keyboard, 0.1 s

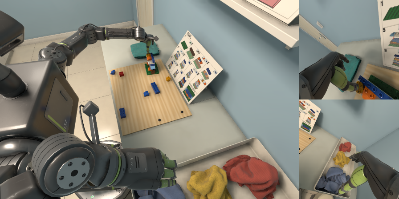R -21 406 86, 0 100 0, 99 0 16, 96, tips 15 -12 123, 21 106 124, 4 106 125, -13 107 122, -28 104 102. L -13 665 976, 6 99 15, -36 17 -92, 53, tips 16 1 124, 15 -91 126, 6 -44 74, -10 -41 66, -21 -39 59. Base. Camera 820, -2 80 60, 100 3 0

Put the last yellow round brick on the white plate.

L> x2
